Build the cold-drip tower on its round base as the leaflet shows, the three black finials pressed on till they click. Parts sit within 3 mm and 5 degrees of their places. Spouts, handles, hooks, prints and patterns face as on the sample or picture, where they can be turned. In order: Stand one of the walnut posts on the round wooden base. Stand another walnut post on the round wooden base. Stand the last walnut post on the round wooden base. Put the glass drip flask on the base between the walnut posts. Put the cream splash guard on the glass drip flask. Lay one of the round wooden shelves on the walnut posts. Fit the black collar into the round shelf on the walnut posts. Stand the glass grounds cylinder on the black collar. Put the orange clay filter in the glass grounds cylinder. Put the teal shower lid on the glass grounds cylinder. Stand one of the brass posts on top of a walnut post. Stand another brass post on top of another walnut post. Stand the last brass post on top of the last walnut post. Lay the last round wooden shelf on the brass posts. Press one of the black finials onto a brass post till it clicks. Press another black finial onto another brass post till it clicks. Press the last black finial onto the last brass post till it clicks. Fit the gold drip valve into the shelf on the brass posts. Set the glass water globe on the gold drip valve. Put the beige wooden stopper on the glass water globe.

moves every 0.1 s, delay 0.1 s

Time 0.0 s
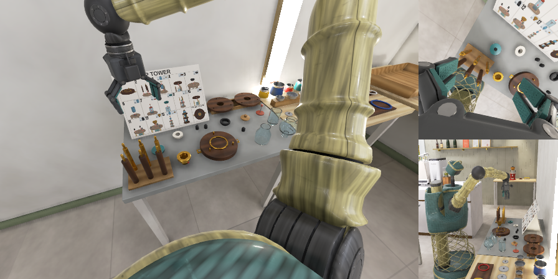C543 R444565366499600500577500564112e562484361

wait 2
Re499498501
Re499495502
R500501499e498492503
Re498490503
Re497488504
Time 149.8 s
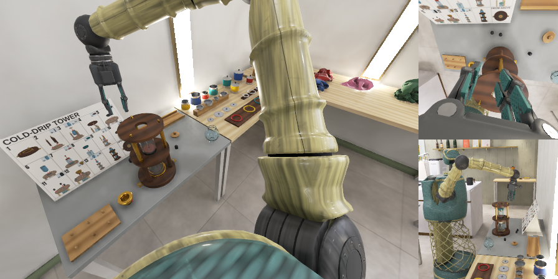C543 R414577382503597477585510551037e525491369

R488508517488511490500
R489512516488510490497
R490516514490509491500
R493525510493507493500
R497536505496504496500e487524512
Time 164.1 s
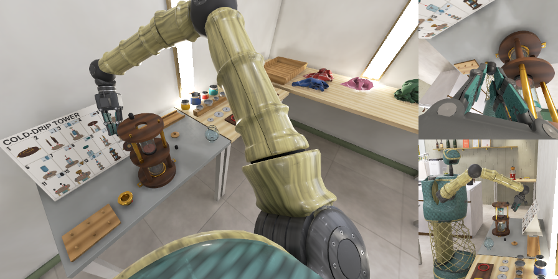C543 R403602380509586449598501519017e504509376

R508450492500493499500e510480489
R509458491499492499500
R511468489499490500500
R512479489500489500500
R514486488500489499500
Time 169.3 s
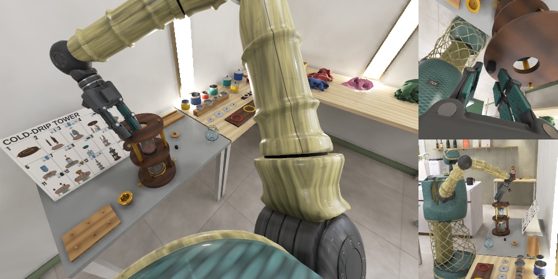C543 R434580353545586475547501588034e521490367

R504476512502500503500
R510485527504500506500
R515497540505500509500
R517506548506500512500e540510511
R517511552507500512500e542515514
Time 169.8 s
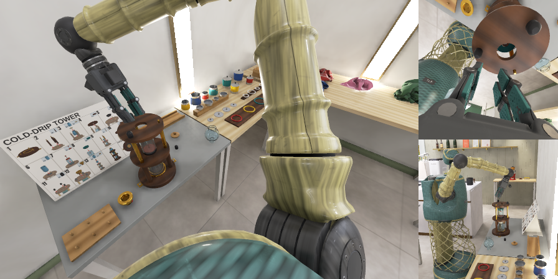C543 R438572364538590480547500588034e532488367

R518513552507500512500e541516513
R517515551507500512500e540517511
R517517550507500512500e539519510
R514521542507500510500e532519510
R509526528505500507500
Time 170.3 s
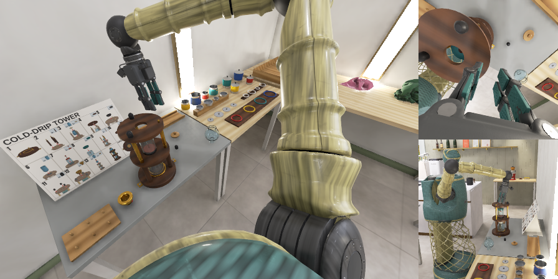C543 R447578389519598490547500588034e553497374

R505535517503500505500
R503545511502500503500
R504552510502500503500e502521513
R504555510502500503500e501523514
R504555510502500503500e500523513
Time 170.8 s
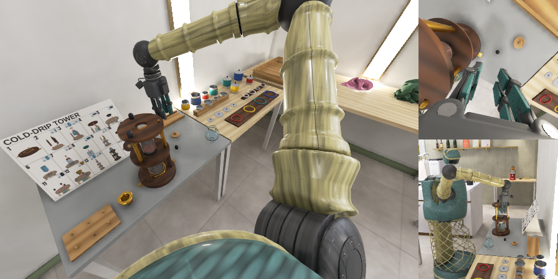C543 R451599402508600496548500588034e559507380

R503554510502500503500e498522512
R503554510502500503500e497523512
R504555510502500503500e495523512
R504553509e495523512
R503549508501500502500e494522511
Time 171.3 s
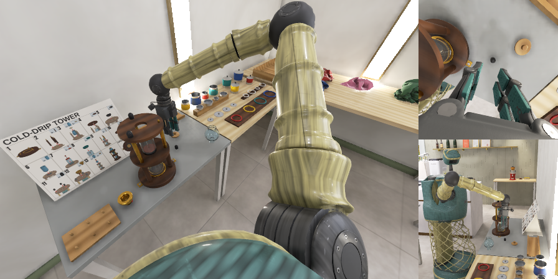C543 R453629408503600499548500588034e557519386

R502540507501500502500e495518508
R502526505501500502500e497512505
R501513502e499507503
R500504500501500501500
hold
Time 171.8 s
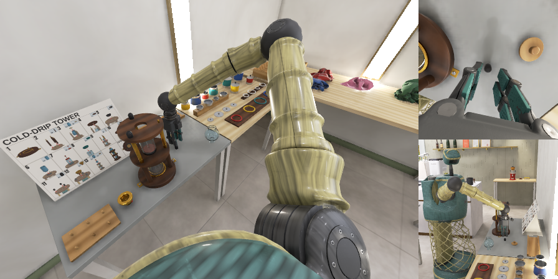C543 R454648412500600500548500588034e554528390

hold
hold
R499505500
R499511500
R499519500
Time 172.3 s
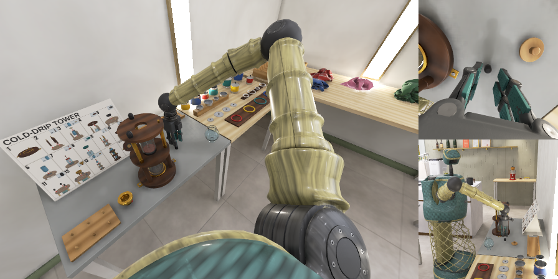C543 R454648412500600501548500588034e554528390

R498523500
R499520499
R499512499500499500466e497507503
R500505499e501505502
hold
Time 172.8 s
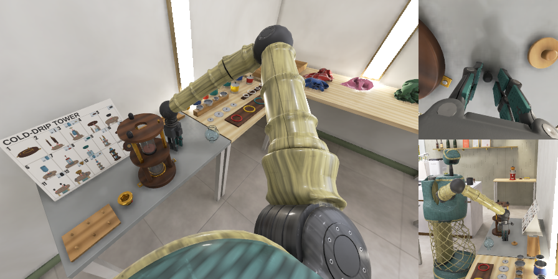C543 R454658412500600500547500588033e550532392

R500500500
hold
hold
R500499500
R500494500
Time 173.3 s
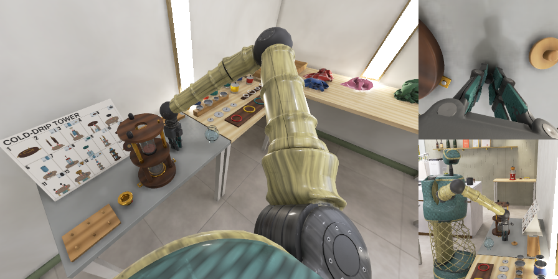C543 R454659412500600500547500588015e550533392

R500486499
R499473497
R499462494e513484492
R499453492e516481490
R499450490e516479489
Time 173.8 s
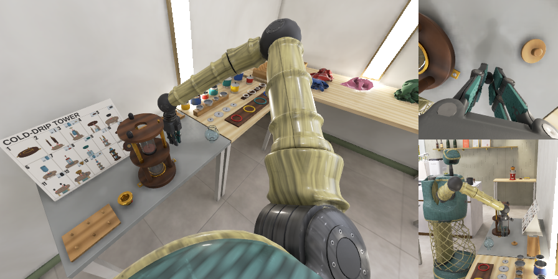C543 R454646410499600501547500588015e554527390

R499448488e514477488
R499447487e514478488
R499447487e513478487
R499448487e511480487
R498448487e510481487
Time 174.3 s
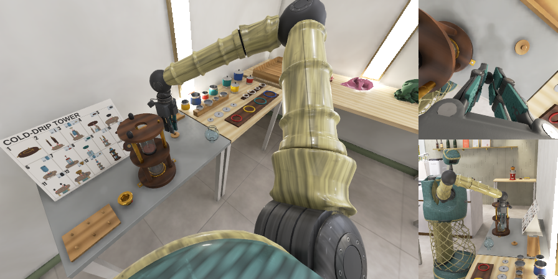C543 R454618404499600501547500588015e562516384

R498448487e509481487
R499448487e508481487
R499449486e508482487
R498453484e506483488
R498459483e504485489
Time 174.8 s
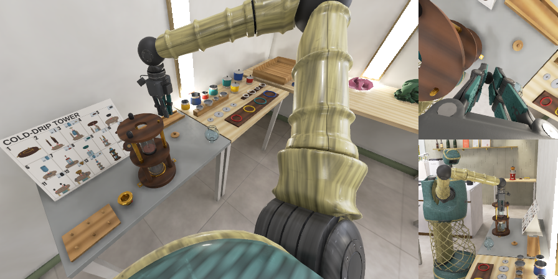C543 R453590397499600501547500588015e568505376

R498470483e503487490
R499480480e502490492
R499485472e502490492
R498486465e502489491
R498494466e500491493
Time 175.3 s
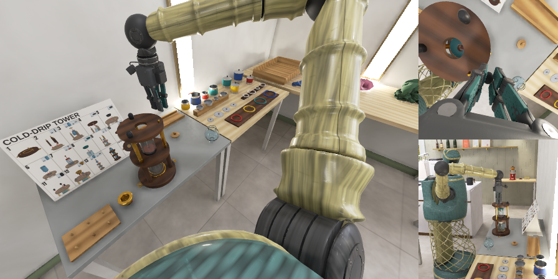C543 R453577384500600501547500588015e570499371

R498504473e499495497
R499512485e498500501
R500513494e498503502
R500508499e499502502
Re500501501
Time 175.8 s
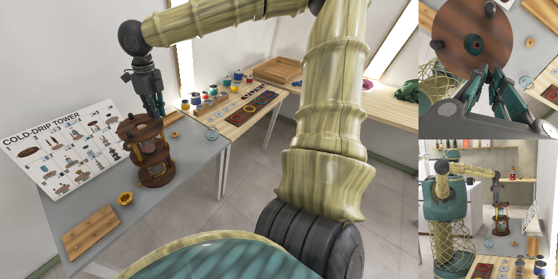C543 R452580375500600500547500588015e569496369

hold
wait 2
R499501500
R499503500501501500500
R499504500
R499504499
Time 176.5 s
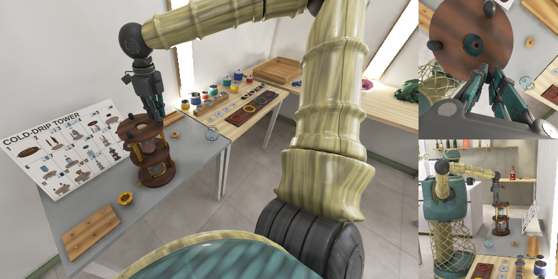C543 R452581375500600501548499588015e569497370

R500505499
R500505500
R500505500
R499504500
R499504499
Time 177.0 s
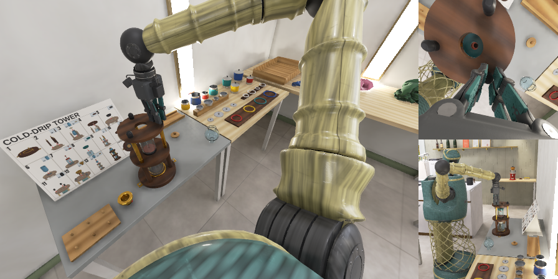C543 R452584375500600501548499588015e568497370

R500505499
R500506500
R500508500
R500511500
R500513500
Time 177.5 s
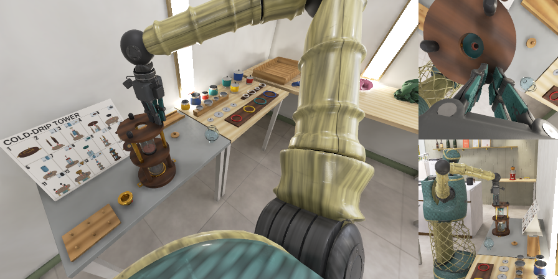C543 R452585375499600501548499588015e568497371

R500515501e499508506
R499501501500500500500
R500501501
hold
hold
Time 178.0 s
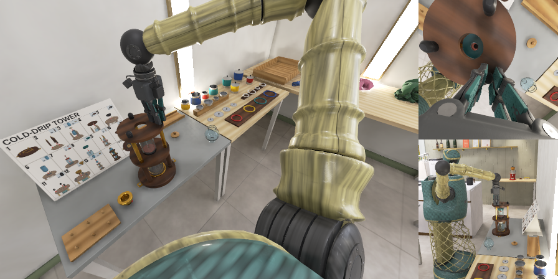C543 R452584375499600501548500588014e568497371

hold
hold
R500500500500500500500
hold
hold
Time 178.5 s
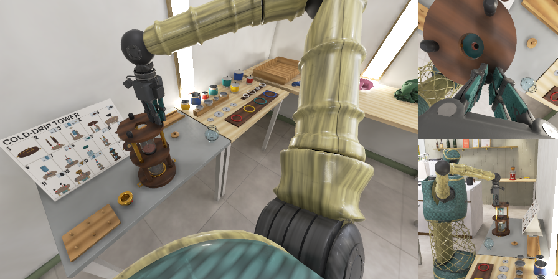C543 R452585375499600501548500588014e569498371

hold
R499500500500500500519
hold
hold
hold
hold
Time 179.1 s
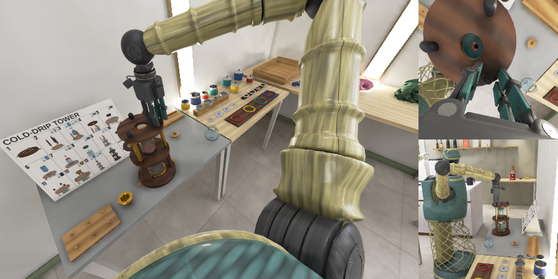C543 R452585375499600501548500588034e569498371

R500496499500500499500
R501490500
R500482499
R498474497500500500508
R490475489e493490494
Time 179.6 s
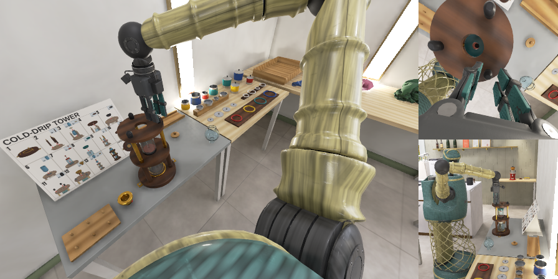C543 R452579375499600501548500588034e569496369

R480482477500500500516e481487494
R470492467e470484493
R466499461500499500508e462483493
R464504458e458484493
R464506458499500500508e456485492
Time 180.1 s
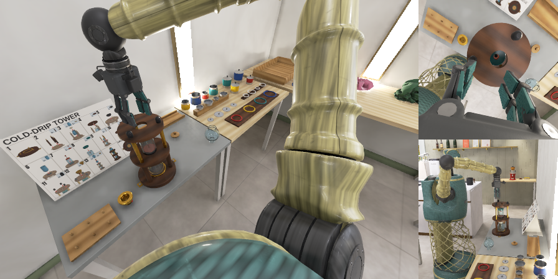C543 R439573360500600501547499588058e558488366

R465507459e456487491
R465507460499500500504e457489490
R470515465e459494493
R476527472e463500497
R484540481e467505502
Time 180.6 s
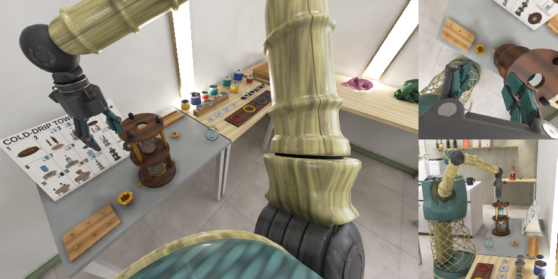C543 R421579339501600500547499588071e534481361

R490550488e470510506
R494554493e472513508
R496555495500500501503e473515508
R497555495e472516508
R497555495e470517507
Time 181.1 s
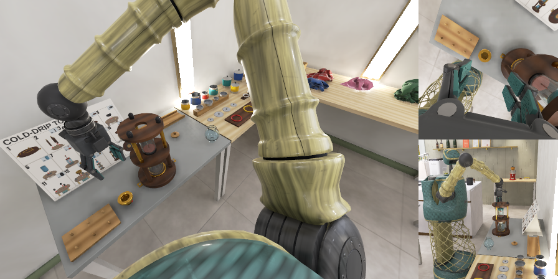C543 R416606334501600500547500588074e517486363

R497555496e468518506
R497554496e468519505
R498551496
R498547496500499500503
R498537496500499500503e476516502
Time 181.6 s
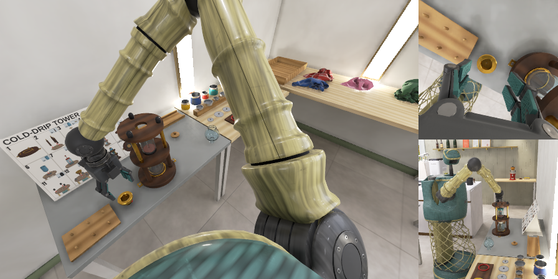C543 R415635332501600500547500588074e499496365

R499525498500500501500
R500512499
hold
hold
R500500500
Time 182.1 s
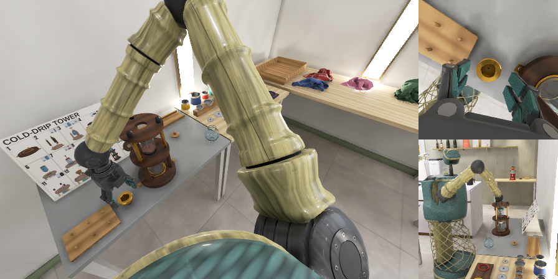C543 R414644331500600500547500589077e491501366

hold
R500500500
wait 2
R500503500
R499508500
R498514500
R498517500
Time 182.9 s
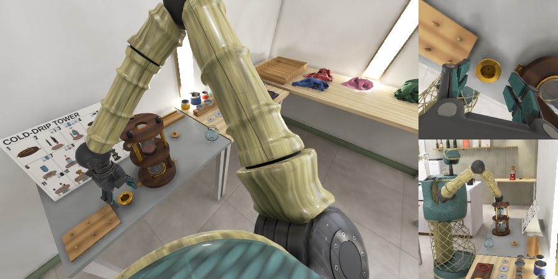C543 R414646331500600500547500588077e490502366

R499514500e491508501
R500509500501500500467e495505501
R500504500e497503500
R500502500500500500500e499501500
hold
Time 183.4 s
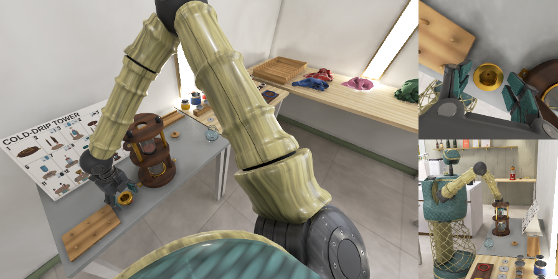C543 R413652331500600500547500589072e486505366

hold
hold
R500499500
R500494500
R500486500
R501472501500501500500
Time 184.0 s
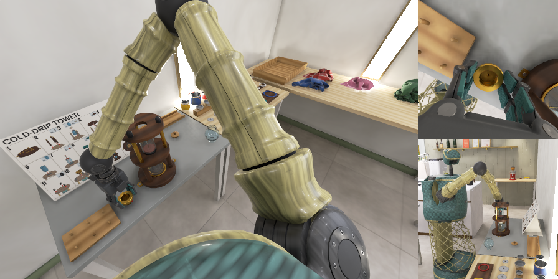C543 R414651331500600500547500588055e486505365

R501460502500502500500e526482500
R501451504500502500500e533480501
R503447505500502500500e535479499
R503446505500503500500e535478496
R503445506500503500500e534480495
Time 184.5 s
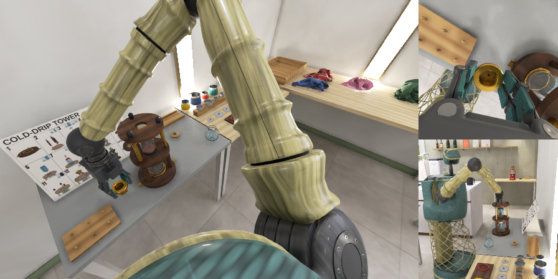C543 R414630333499600500549500587055e501495365

R503445506500503499500e533482494
R503446507500504499500e532483494
R504446507500504500500e530484493
R504446508500504500500e530484492
R506447511500506500500e529486491
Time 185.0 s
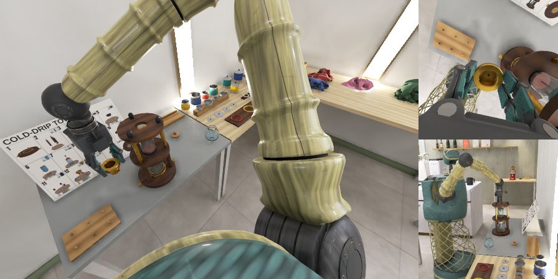C543 R417601336499600500555500584055e519485362

R507449514500508499500e529488492
R510452518500509499500
R512457522500511500500
R513464523500512500500
R513472523500512500500e521496496
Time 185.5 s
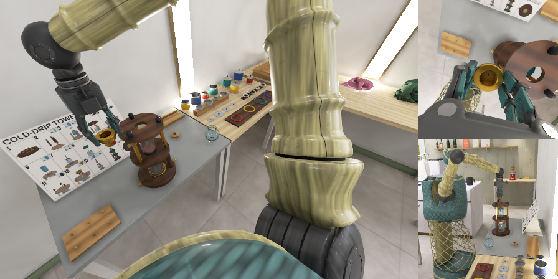C543 R422574345499600500567500574055e535478357

R511484521501511499500e516499499
R510494520501510499500e512500500
R513499523500512500500
R517502529500515500500
R519506532500516500500
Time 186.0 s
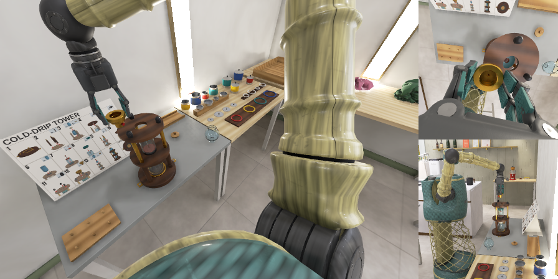C543 R428567357500600500581500558055e545478357

R518512530501515500500e513504503
R512521521501511500500e506506506
R506529511501506500500e498507508
R502526504500503499500
R500518500
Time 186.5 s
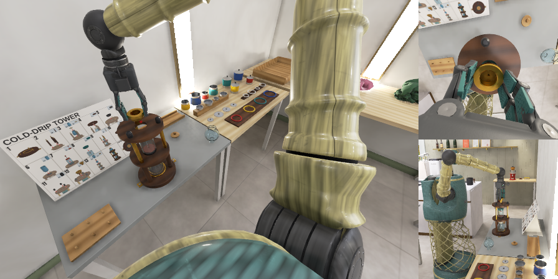C543 R436576370500600500592500539055e549480359

R500508499500500500500
hold
hold
hold
hold
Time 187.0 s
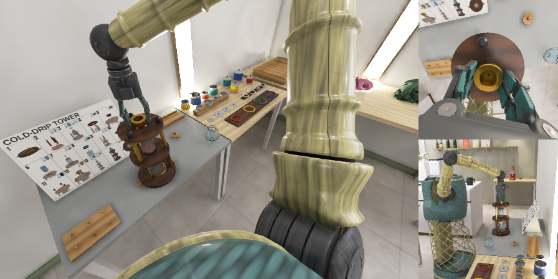C543 R436581370500600500593500538055e548481360

hold
R500500499
R500502499
R500503499
R500504499
R500504499
R500504499
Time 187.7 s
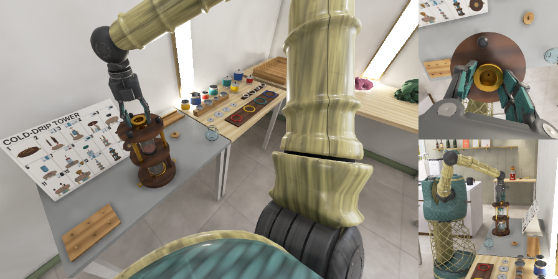C543 R436582370500600500593500538055e547481360

R500504499501500501500
R500504499
R500504499500500500500
R500504500
R499504500
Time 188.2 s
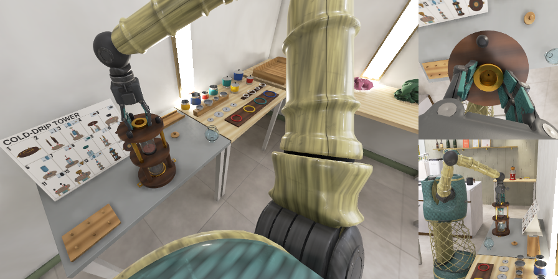C543 R436585370499600501593500538055e547481361

hold
hold
hold
R500499500
R500500500500500500512
hold
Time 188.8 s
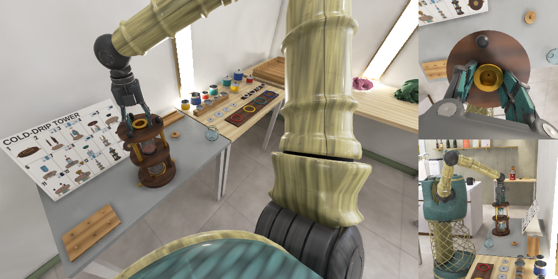C543 R436586370500600500593500538055e546482361

hold
hold
R500496500e503502501
R500490499e505500500
R501481500e507497496
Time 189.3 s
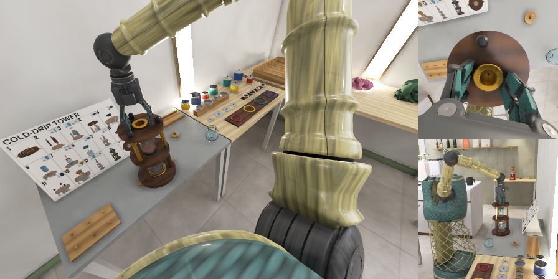C543 R436585370500600500593500538067e547482361

R502473501500499500500e510495494
R510474507500497500500e518499497
R522482518500493500500e529506502
R534492528500490500500e538515508
R540500533500489500500e542521511
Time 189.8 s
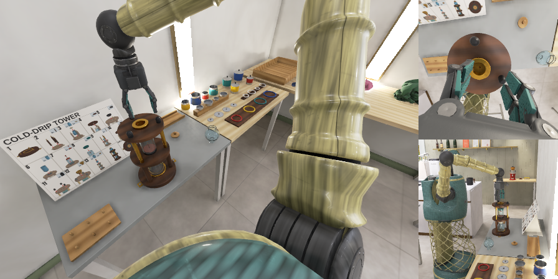C543 R443574375499600500590501545067e556482360

R542507534500488500500e542524511
R541514533501488499500e539526511
R539522531501489499500e535528511
R536529529500489499500e531528511
R534534528500490499500e528529511
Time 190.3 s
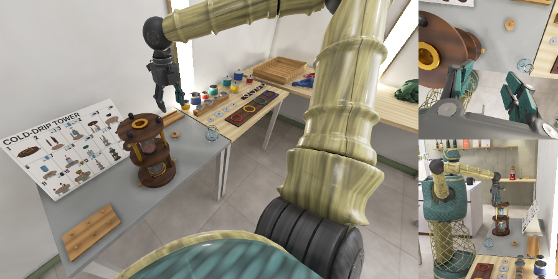C543 R465581393499600500578501562067e577495366

R532536526501491500500e526529510
R531537525501491500500e525529508
R532537525501491499500e523529507
R532537525500491499500e523530506
R531537525500490500500e521530506
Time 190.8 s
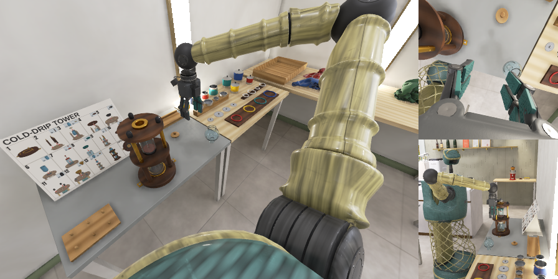C543 R480599406499600501567500574067e592511371

R531537526501490500500e522529504
R532536526501491500500e520528503
R531535524500492500500e518527502
R528533522501492500500e516525501
R522526518501493499500e512520501
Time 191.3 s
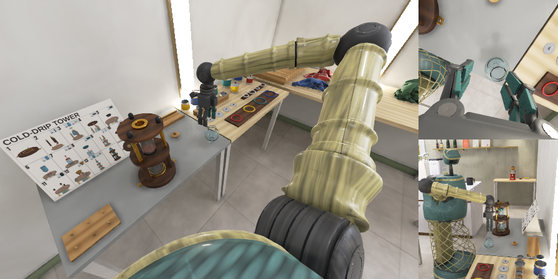C543 R499621421499600500552501585067e603527373

R515516512501496499500
R508509506501498500500
R502503501500499500500
hold
hold
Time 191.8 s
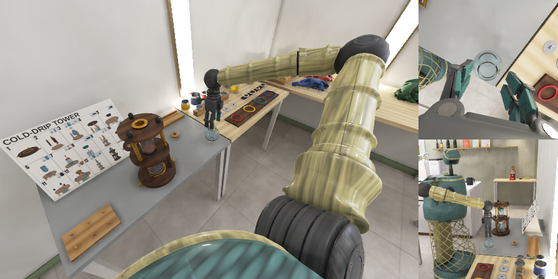C543 R505628426499600500547500589067e607534373

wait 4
R499499499
hold
hold
hold
R500503500
R500508500
